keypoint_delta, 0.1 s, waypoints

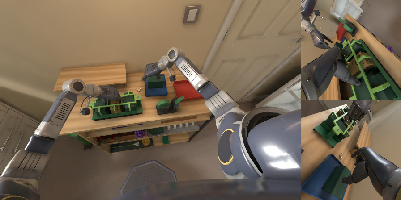R 3 563 538, -5 94 33, -99 0 -16, 55, tips 15 -1 124, 15 94 125, 6 44 74, -10 40 66, -21 39 59. L -209 583 387, -5 95 31, -99 0 -16, 68, tips 15 9 124, 15 -104 124, 7 -43 74, -10 -40 66, -21 -39 59. Base. Head -16 56. Camera 694, 0 83 56, 100 0 0

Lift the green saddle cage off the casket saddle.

R500501500505499500495499500t500499500i500499500m500500500r500500500l500500500 L501500501494500496502501500t500500500i500500499m500500498r500500500l500500500 B500500500 E503499
